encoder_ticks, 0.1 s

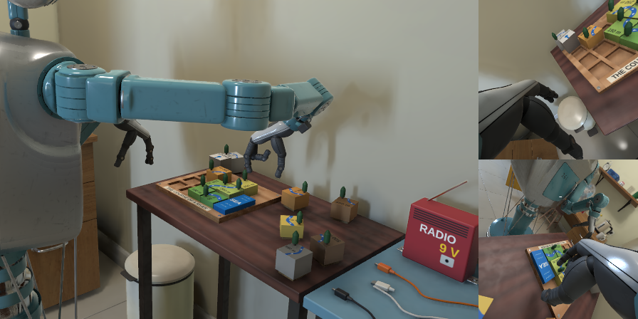R joints 101 56 -95 66 129 -91 -102, 514 -362 124, 1 1 -100, -35 94 0, 38, tips 15 10 124, 15 83 126, 7 43 74. L joints 27 -11 -32 121 -18 -115 22, 435 43 58, -17 0 -99, -99 0 17, 96, tips 15 12 123, 21 -106 124, 4 -106 125. Torso joints 214. Base. Camera -431 -1052 559, 73 60 -33, 64 -76 5
3201,2689,963,2804,3511,1008,885,38,15,10,124,15,83,126,7,43,74,2356,1918,1686,3425,1846,737,2300,96,15,12,123,21,-106,124,4,-106,125,214,0,0,2048

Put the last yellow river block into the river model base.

3200,2700,953,2701,3478,889,707,39,15,10,124,15,84,126,7,43,74,2355,1919,1686,3423,1846,739,2301,96,15,12,123,21,-106,124,4,-106,125,215,0,0,2048
